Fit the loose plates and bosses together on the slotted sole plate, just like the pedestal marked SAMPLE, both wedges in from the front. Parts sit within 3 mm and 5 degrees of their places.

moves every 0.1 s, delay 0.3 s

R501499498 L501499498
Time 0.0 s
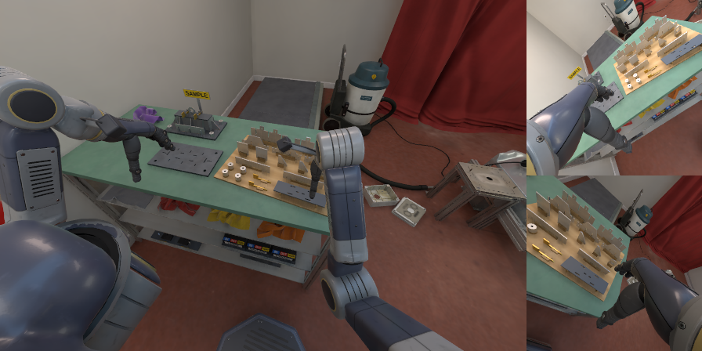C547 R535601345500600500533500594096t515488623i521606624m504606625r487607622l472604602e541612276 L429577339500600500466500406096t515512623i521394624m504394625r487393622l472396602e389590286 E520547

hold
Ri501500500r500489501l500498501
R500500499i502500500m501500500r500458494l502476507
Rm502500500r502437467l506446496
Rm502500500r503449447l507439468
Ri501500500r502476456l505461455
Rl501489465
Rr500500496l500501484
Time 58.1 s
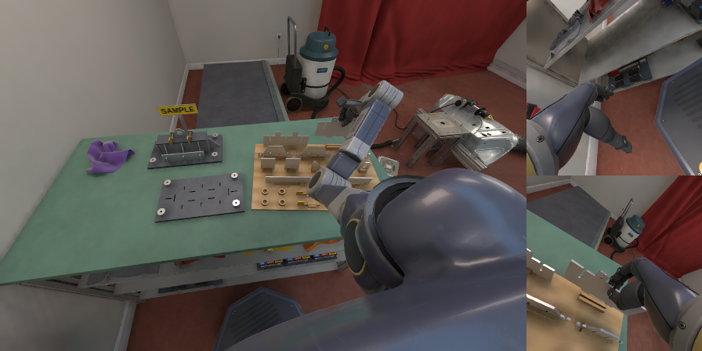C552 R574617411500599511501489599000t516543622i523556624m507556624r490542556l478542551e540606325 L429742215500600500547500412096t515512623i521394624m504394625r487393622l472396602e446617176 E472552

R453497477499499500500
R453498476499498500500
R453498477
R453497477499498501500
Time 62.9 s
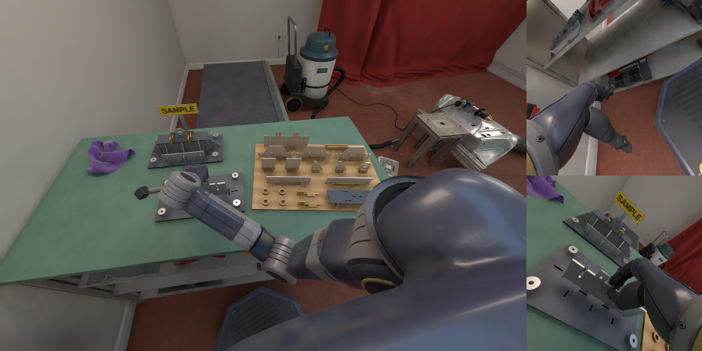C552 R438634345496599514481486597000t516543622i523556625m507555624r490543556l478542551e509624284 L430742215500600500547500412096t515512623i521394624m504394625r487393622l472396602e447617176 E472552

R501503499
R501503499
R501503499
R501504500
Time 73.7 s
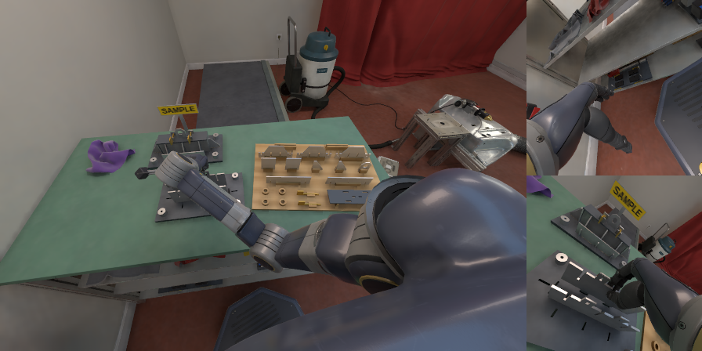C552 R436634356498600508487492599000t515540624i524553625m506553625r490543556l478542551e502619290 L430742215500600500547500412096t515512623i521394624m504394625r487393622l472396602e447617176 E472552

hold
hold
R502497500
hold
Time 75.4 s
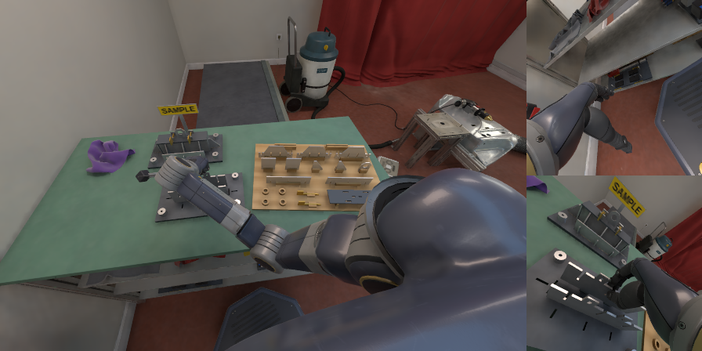C552 R437636356500600510489491599000t515540624i524552625m509553625r490543556l478542551e503619289 L430742215500600500547500412096t515512623i521394624m504394625r487393622l472396602e447617176 E472552

R501502500t502524490i497490496m496487492
R501500499
hold
hold
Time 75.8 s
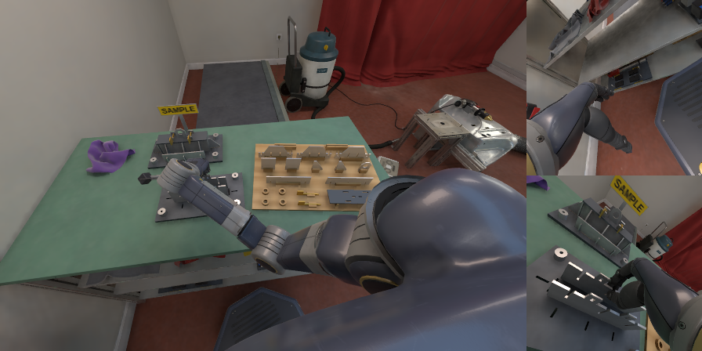C552 R437639356500600510489491599000t515540624i524552625m509553625r490543556l478542551e504620289 L430742215500600500547500412096t515512623i521394624m504394625r487393622l472396602e447617176 E472552

hold
hold
hold
R502498499
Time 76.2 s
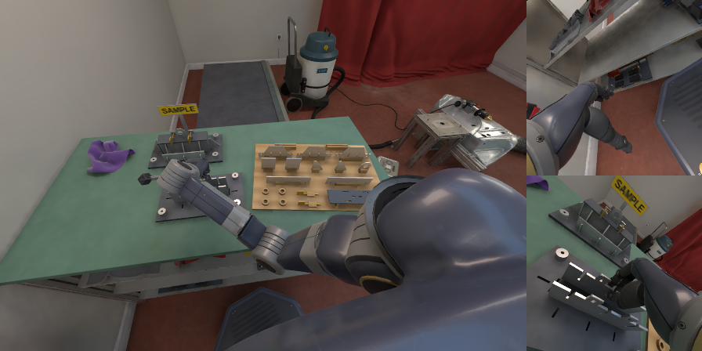C552 R436639356500600510489490599000t514539624i523552625m502553625r490543556l478542551e504620289 L430742215500600500547500412096t515512623i521394624m504394625r487393622l472396602e447617177 E472552

hold
R501498500
hold
R502498499
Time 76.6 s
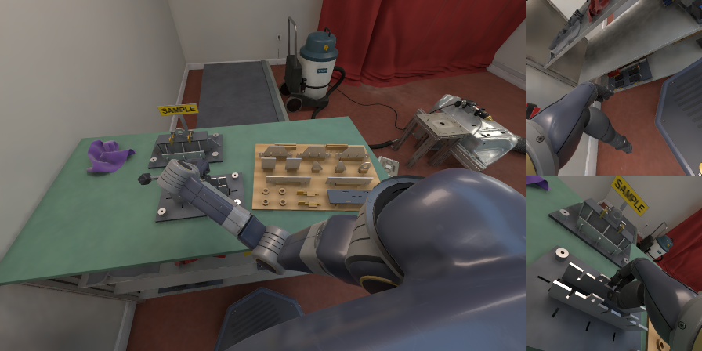C552 R436639355500600510489490599000t514539624i523552625m502553625r490543556l478542551e504620289 L430742215500600500547500412096t515512623i521394624m504394625r487393622l472396602e447617177 E472552

hold
hold
hold
R502499500t502519492i498491496m503489494
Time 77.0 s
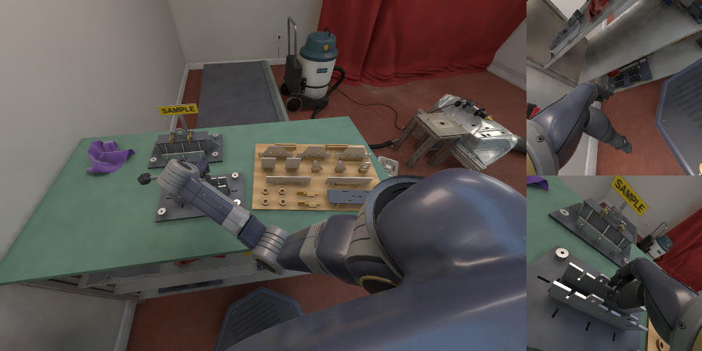C552 R436639355500600510489491599000t514539624i523552625m502553625r490543556l478542551e504620289 L430742215500600500547500412096t515512623i521394624m504394625r487393622l472396602e447617176 E472552

Rt501508498i499497499m501496498
Rt500499500i500501500m499501500
R501499499t499498500i500502500m497502500
Rt500497500i500503500m499503500
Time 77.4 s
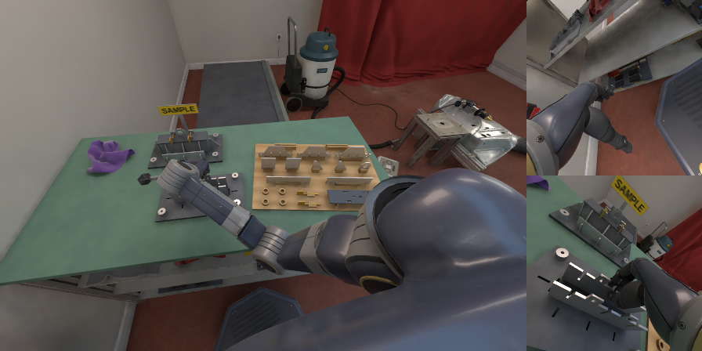C552 R436639355500600510489490599000t514539624i523552625m503553625r490543556l478542551e504620289 L430742215500600500547500412096t515512623i521394624m504394625r487393622l472396602e447617176 E472552

Rt500496500i500504500m499504500
Rt500495500i500507500m501506500r500499504l500499503
Rm502505500
Rt501498500r500497505l501498506
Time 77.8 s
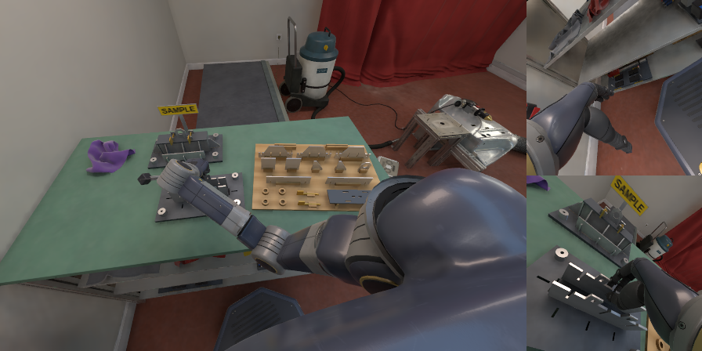C552 R436639356500600510489490599003t514537625i524555625m502555625r490543556l478542551e504620289 L430742215500600500547500412096t515512623i521394624m504394625r487393622l472396602e447617177 E472552

Rm502501500r500499505
R501497499m502501500r500499505l500500503
R501482500r500501503l500500502
R503464501r500500502
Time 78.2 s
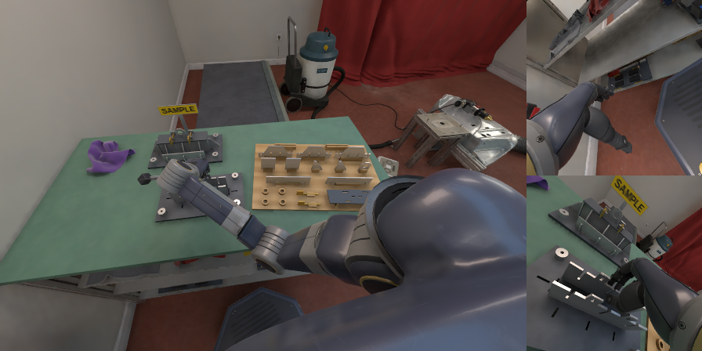C552 R436639356500600510489490599014t514532625i524562625m504561625r490540561l479540556e503620289 L430742215500600500547500412096t515512623i521394624m504394625r487393622l472396602e447617177 E472552

R515459504m501500500
R528464507500501500500r500500501l500500501
R541480510
R549495513500502500500
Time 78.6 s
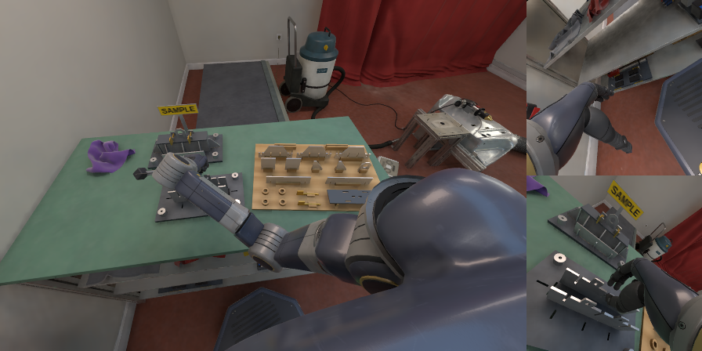C552 R437628356500600510489490599015t515532625i524562625m506562625r490540565l479539559e501617291 L430742215500600500547500412096t515512623i521394624m504394625r487393622l472396602e447617177 E472552

R552502514
R551503513500502500500
R550504513500503500500
R550504513
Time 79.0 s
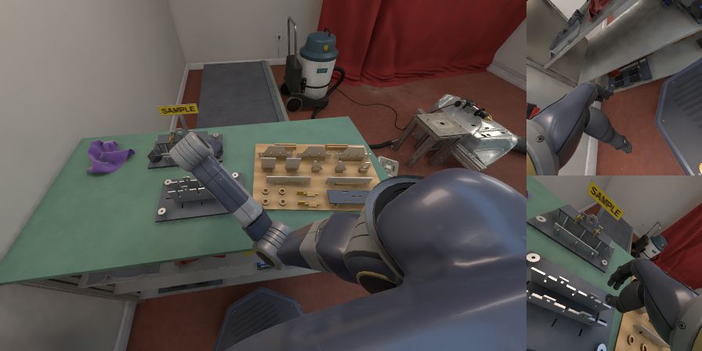C552 R456621361500599510491490599015t515532625i524562625m506562625r490540566l478539560e508621291 L430742215500600500547500412096t515512623i521394624m504394625r487393622l472396602e447617177 E472552

R551503513501502500500
R551503513501502500500
R551503513500502500500
R551503513500502500500
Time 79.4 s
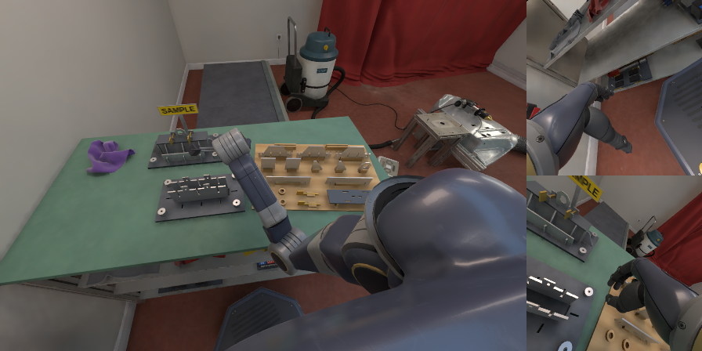C552 R478623367500599510494490599015t515532625i524562625m506562625r490540566l478539560e518625289 L430742215500600500547500412096t515512623i521394624m504394625r487393622l472396602e447617177 E472552

R550504513501502500500
R550504513501503500500
R550504513
R547505512500502500500
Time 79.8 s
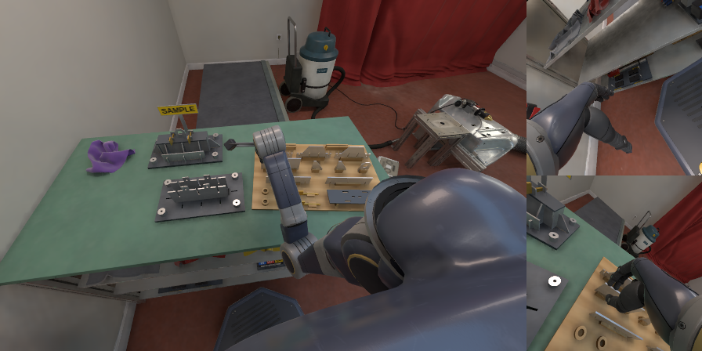C552 R500625374500599511497489599015t515532625i524562625m506562625r490540566l478539560e524627287 L429742215500600500547500412096t515512623i521394624m504394625r487393622l472396602e447617177 E472552

R537509509
R525512506501501500500
R513509503
R505503500500501500500
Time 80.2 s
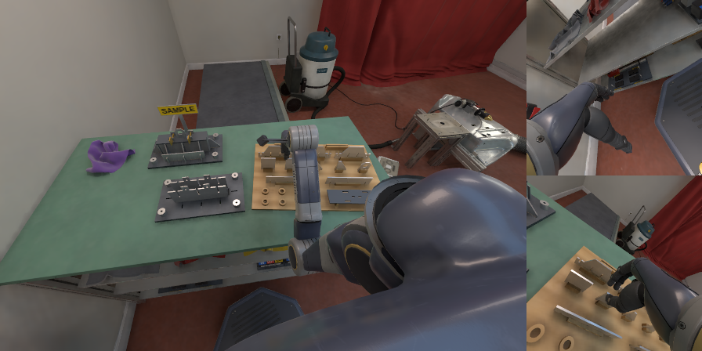C552 R519627379500599511500489599015t515532625i524562625m506562625r490540566l478539560e526627288 L429742215500600500547500412096t515512623i521394624m504394625r487393622l472396602e446617177 E472552

hold
hold
hold
hold
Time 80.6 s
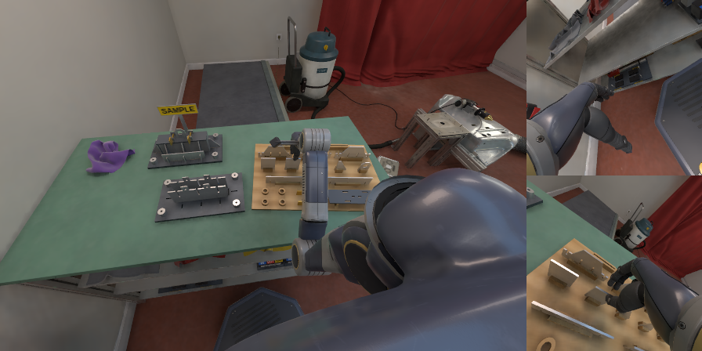C552 R526630381500599511501489599015t515532625i524562625m506562625r490540566l478539560e528628287 L429742215500600500547500412096t515512623i521394624m504394625r487393622l472396602e447617177 E472552

R499500500
R498500499
hold
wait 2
R501506500
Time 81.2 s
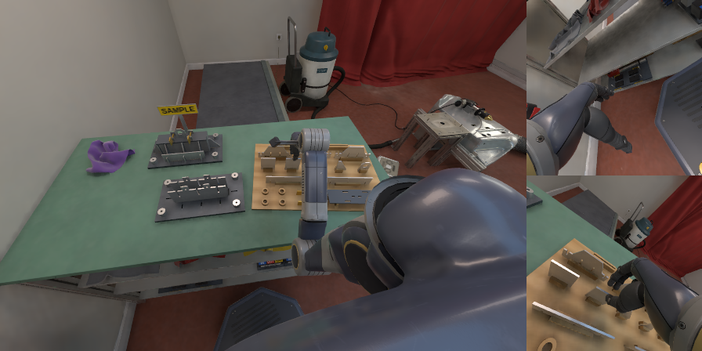C552 R526631381500599511502489599015t515532625i524562625m506562625r490540566l478539560e528628287 L429742215500600500547500412096t515512623i521394624m504394625r487393622l472396602e447617176 E472552

R501512500
R501513499
R500511499
R500506499
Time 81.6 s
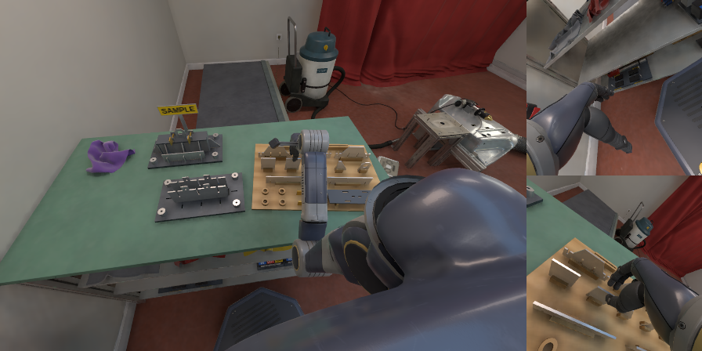C552 R526633381500599511502489599015t515532625i524562625m506562625r490540566l478539560e528628285 L429742215500600500547500412096t515512623i521394624m504394625r487393622l472396602e447617176 E472552

hold
hold
hold
Rt500506500i500495500m500495500
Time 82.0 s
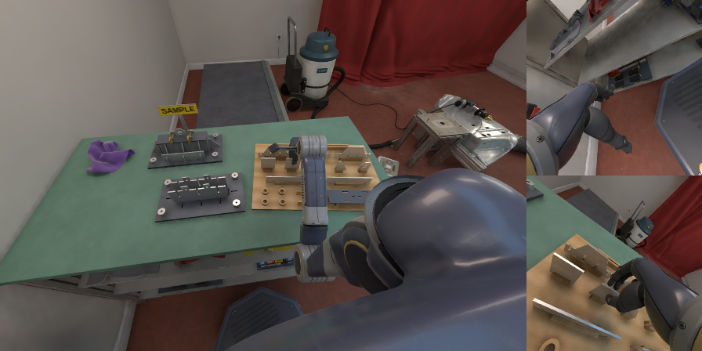C552 R526636381500599511501489599015t515532625i524562625m506562625r490540566l478539560e529629283 L429742215500600500547500412096t515512623i521394624m504394625r487393622l472396602e447617177 E472552

hold
Rt500506500i500495500m500495500
Rt500505500i500495500m500495500
Rt500505500i500495500m500495500
Rt500502500i500494500m500495500
Rt501510497i499496498m499497498r500500499l501500499
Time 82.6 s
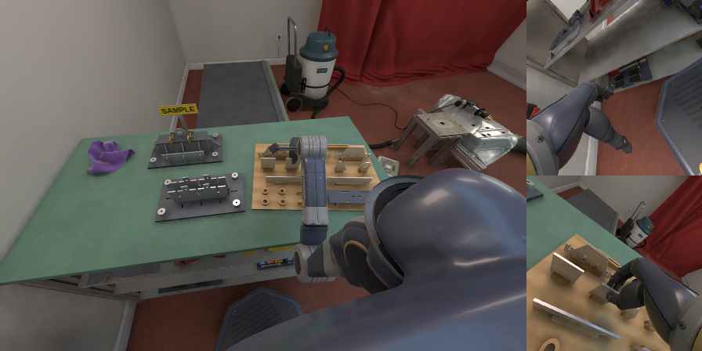C552 R526636381500599511502489599005t515537625i524557625m506557625r490540566l478539560e529629283 L429742215500600500547500412096t515512623i521394624m504394625r487393622l472396602e447617177 E472552

Rt502518492i498493496m499493495r500500497l501500498
Rt503526489i497491495m499491494l501500497
Rt503523489i497489495r500500497
Rt503522490m499489494r500500497l500500498
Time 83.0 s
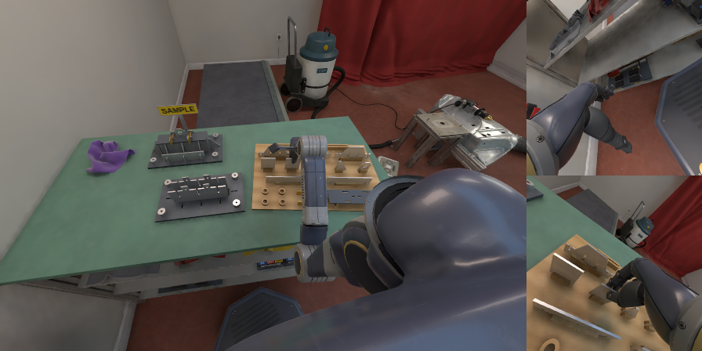C552 R526636381500599511502489599000t515539625i524554626m506554626r490540566l479539559e529629283 L429742215500600500547500412096t515512623i521394624m504394625r487393622l472396602e447617177 E472552

Rr500500497l500500498
Ri498488495r500500497l500500498
Rr500500497l501501498
hold
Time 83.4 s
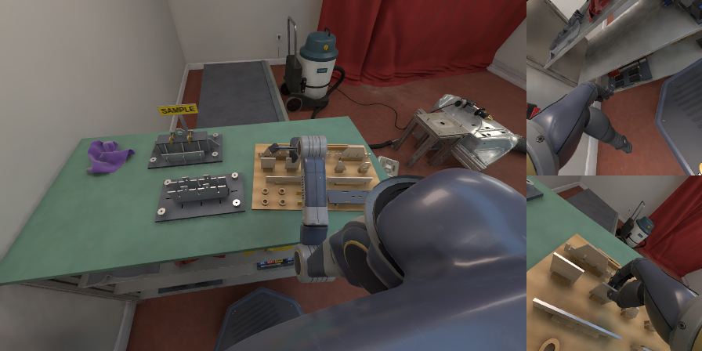C552 R526637381500599511501489599000t515541624i523555625m506554625r490540561l479540556e529629283 L429742215500600500547500412096t515512623i521394624m504394625r487393622l472396602e447617176 E472552

Rt502522491r500501497l500501498
R500492499
R499480499
R495471498500498500500m500490495r500501499l500501498
R489469495500494500500
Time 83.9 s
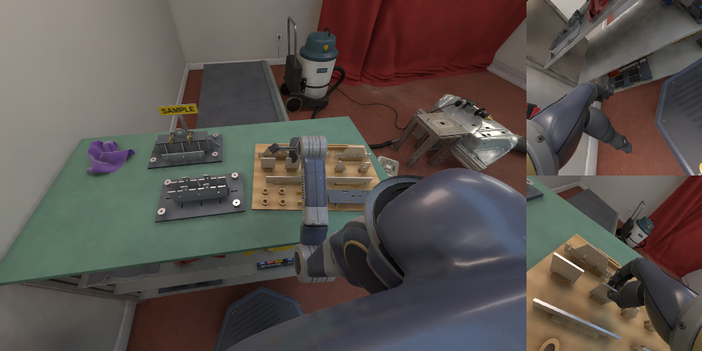C552 R526636381500599511502489599000t515541624i524554625m505554625r490541558l479541553e529629284 L429742215500600500547500412096t515512623i521394624m504394625r487393622l472396602e446617176 E472552

R484475492500490500500
R482485491500486500500r499502499
R481494490500483500500
R480498490499482500500
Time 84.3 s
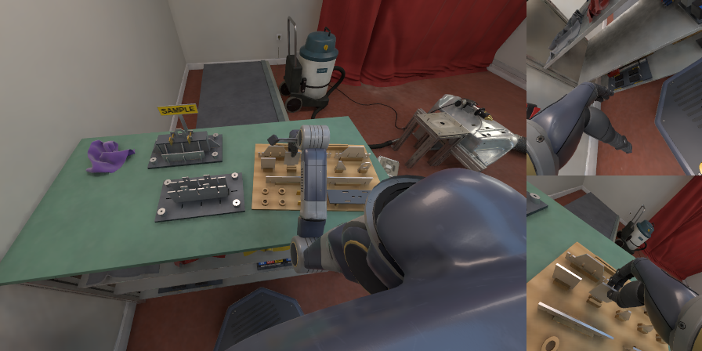C552 R522625380499599511495489599000t515541624i524554625m506554625r490542556l478542551e526627290 L429742215500600500547500412096t515512623i521394624m504394625r487393622l472396602e447617176 E472552

R480500490499482500500
R480500491500483500500
R480501490500483500500
R480501490500483500500
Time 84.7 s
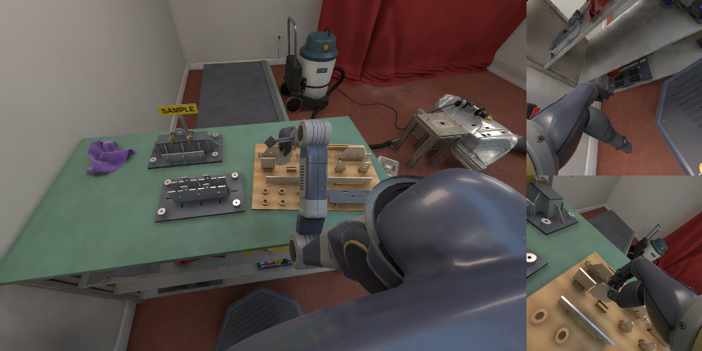C552 R513622376497599510470490595000t515541624i524554625m506555625r490543556l478542551e526627291 L429742215500600500547500412096t515512623i521394624m504394625r487393622l472396602e446617176 E472552

R480500490500483500500
R480500491499482501500
R480501491499482501500
R480501491500483500500
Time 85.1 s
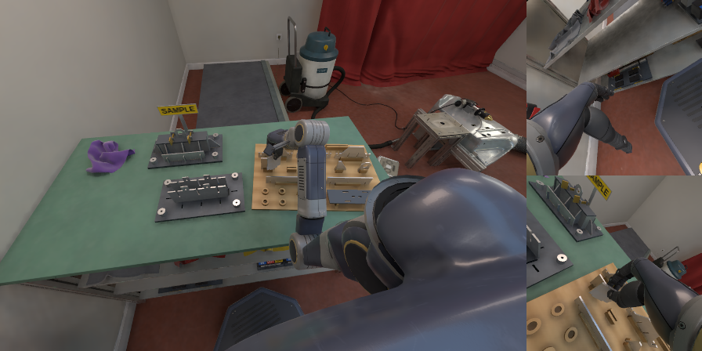C552 R505623372496599509449490585000t515541624i524554625m506555625r490543556l478542551e526627291 L429742215500600500547500412096t515512623i521394624m504394625r487393622l472396602e447617176 E472552

R480500490500483500500
R480500490500483500500
R480501490500482500500
R480500491500482500500
